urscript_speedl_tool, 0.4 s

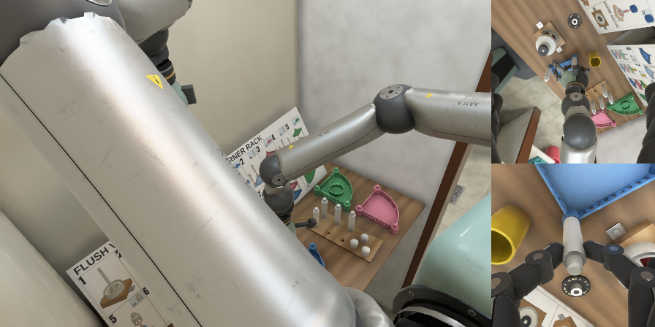R 10 808 541, 0 100 -2, 19 -2 -98, 12, tips 0 -15 143, 23 77 145, 0 15 145, -23 77 145. L -174 381 508, 1 100 -1, -10 1 100, 126, tips 0 76 145, 23 -74 147, 0 -74 147, -23 -74 147. Base. Camera 916, -8 64 76, 99 12 0

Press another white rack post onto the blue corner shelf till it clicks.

speedl(in_tool([-0.002, -0.001, 0.011, 0.00, 0.00, 0.00]), a=5) # right
rq_move(225) # right
set_thumb([0.000, -0.075, 0.040]) # right
set_index([0.000, 0.000, 0.000]) # right
set_middle([0.000, 0.113, 0.076]) # right
set_ring([0.000, 0.000, 0.000]) # right
speedl(in_tool([0.000, -0.001, 0.000, 0.00, 0.00, 0.00]), a=5) # left
rq_move(0) # left
set_thumb([0.000, 0.000, 0.000]) # left
set_index([0.000, 0.000, 0.000]) # left
set_middle([0.000, 0.000, 0.000]) # left
set_ring([0.000, 0.000, 0.000]) # left
set_base([0.000, 0.000, 0.000])
